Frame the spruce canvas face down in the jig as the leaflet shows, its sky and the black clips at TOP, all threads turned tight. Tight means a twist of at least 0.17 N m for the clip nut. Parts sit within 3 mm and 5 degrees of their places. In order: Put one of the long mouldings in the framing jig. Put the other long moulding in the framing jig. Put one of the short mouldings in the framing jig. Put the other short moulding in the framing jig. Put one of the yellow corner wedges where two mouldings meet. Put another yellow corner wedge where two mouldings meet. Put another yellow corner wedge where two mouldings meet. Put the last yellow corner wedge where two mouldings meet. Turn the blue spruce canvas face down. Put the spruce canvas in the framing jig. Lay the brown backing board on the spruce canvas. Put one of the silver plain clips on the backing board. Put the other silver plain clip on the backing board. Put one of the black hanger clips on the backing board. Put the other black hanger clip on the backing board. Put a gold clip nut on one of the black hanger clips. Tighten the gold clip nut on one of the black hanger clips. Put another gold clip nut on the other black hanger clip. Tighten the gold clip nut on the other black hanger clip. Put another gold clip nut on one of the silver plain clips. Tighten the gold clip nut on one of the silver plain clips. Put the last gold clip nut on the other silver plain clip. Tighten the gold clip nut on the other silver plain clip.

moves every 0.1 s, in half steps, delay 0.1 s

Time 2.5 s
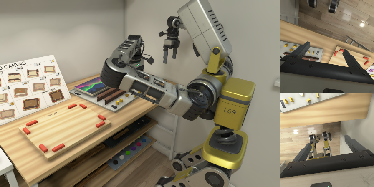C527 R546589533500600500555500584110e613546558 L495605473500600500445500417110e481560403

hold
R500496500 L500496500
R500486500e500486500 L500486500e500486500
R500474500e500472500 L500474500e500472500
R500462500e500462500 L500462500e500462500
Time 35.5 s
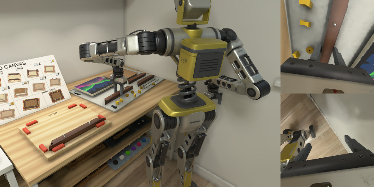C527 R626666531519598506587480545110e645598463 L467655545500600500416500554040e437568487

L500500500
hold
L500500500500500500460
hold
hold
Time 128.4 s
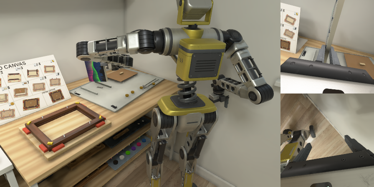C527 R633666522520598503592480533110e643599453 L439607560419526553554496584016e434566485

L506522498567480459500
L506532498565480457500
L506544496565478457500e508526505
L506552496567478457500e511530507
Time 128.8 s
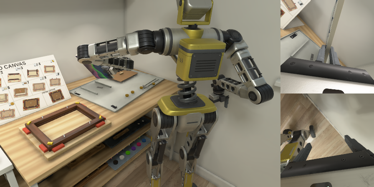C527 R633666522520598503592480533110e643599453 L440612559419526553531442575016e435570485

L506564496567478457500e513536507
L506572498565480455500
L506574498559480460500
L504570496550482466500
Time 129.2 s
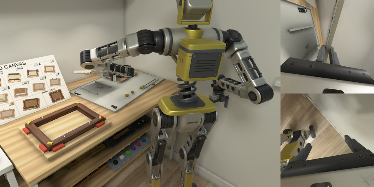C527 R633666522520598503592480533110e643599453 L442625558419526553496408540016e438578486

L504562498531490480500
L502550498513496491500
L502536500
L500522500502500500520
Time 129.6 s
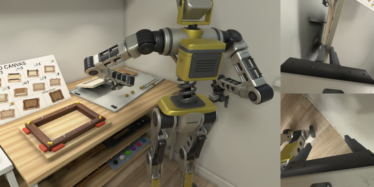C527 R633666522520598503592480533110e643599453 L442639558419527552478404515016e442586487

L500512500
hold
hold
L500498500500500500524
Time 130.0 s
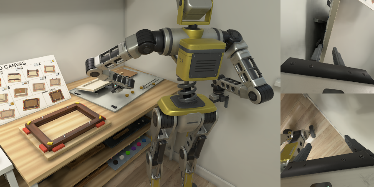C527 R633666522520598503592480533110e643599453 L442642558419527553478404514036e443587488

hold
hold
L500500500
L500500500500500500525
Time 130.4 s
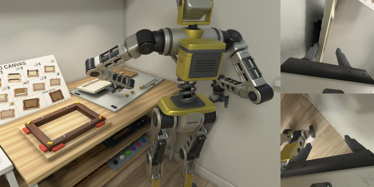C527 R633666522520598503592480533110e643599453 L442642558419527553478404514060e443587487

hold
hold
hold
L500500500500500500525
hold
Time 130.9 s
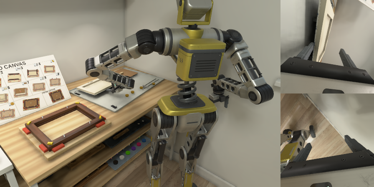C527 R633666522520598503592480533110e643599453 L442642558419527553478404514085e443587487

hold
hold
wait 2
L512500493
L523498486
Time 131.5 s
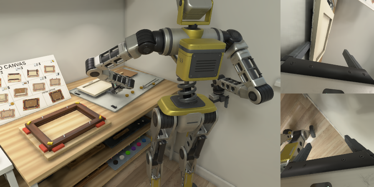C527 R633666522520598503592480533110e643599453 L442642558419527553478404514110e443587487

L531494480
L531486480
L521464486
L504442496494498496500e482466499
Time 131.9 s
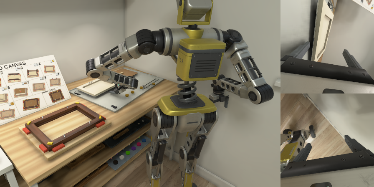C527 R633666522520598503592480533110e643599453 L449640554419527553477404515110e444588487

L482442507477490486500
L467460514458484475478
L455484519443478464500
L449500518433476457500
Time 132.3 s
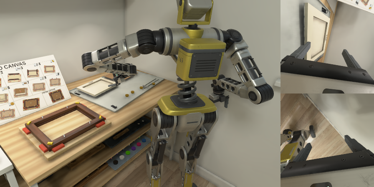C527 R633666522520598503592480533110e643599453 L444629556421547538463413532091e439580487

L443510512432476447500
L438516502437480436500
L433526485460490423500
L430532469486496415500e482474451
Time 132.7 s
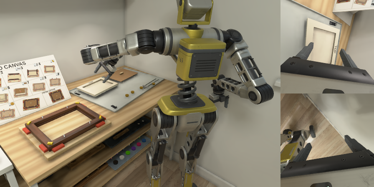C527 R633666522520598503592480533110e643599453 L431632558446584496429458556088e438574493

L435532465505498423500
L450530470514500439500
L469526482511500461500
L485522489507500481500
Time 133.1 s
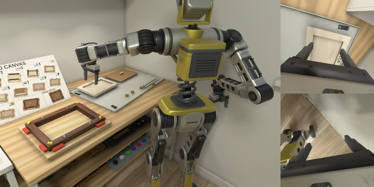C527 R633666522520598503592480533110e643599453 L418639551497600499416498554088e435569483

L498514496
L498506498500500498500
hold
hold
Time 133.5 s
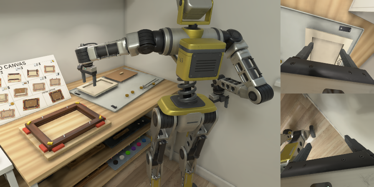C527 R633666522520598503592480533110e643599453 L417641550500600500416500554088e435569482

hold
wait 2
L507500508
L513502519
L525504536500502500500
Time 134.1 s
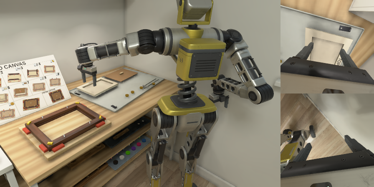C527 R633666522520598503592480533110e643599453 L418641552500600500416500554088e435570484

L532506550
L536510558
L536514558
L527524546500502502500
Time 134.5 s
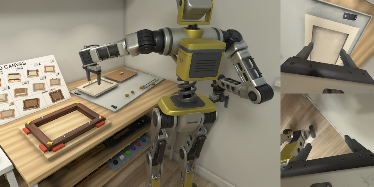C527 R633666522520598503592480533110e643599453 L425642562500600500417500555088e439575494

L518534529
L507538514
L502538504
L500530500
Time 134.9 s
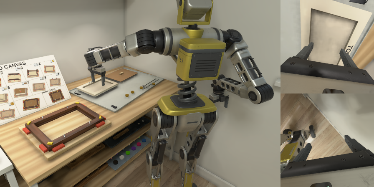C527 R633666522520598503592480533110e643599453 L428648568500600500417500556088e441579498

L500520498
L500510500
L500504500
hold
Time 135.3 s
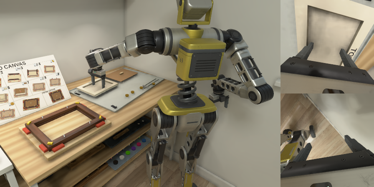C527 R633666522520598503592480533110e643599453 L428653568500600500417500556088e443580499

hold
L500500500500500500522
hold
hold
hold
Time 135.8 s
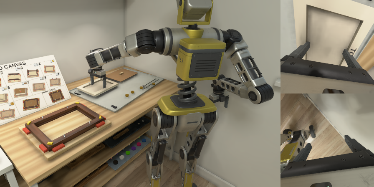C527 R633666522520598503592480533110e643599453 L428653568500600500417500556108e443580499

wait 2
L500486500
L500470498
L499446492
L505434480
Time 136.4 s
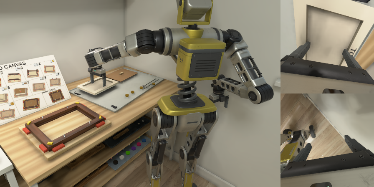C527 R633666522520598503592480533110e643599453 L428649567500600500417500556108e442579498

L508438449
L512456419500502498500
L515478395
L518492382500502500500
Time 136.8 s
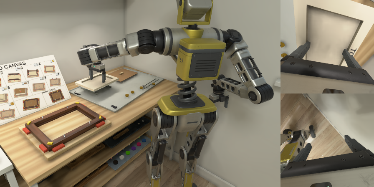C527 R633666522520598503592480533110e643599453 L430638555500600500417499556108e436572486

L521498376500504500500
L521498376
L519498376498502498500
L517498376498502498500e517394435
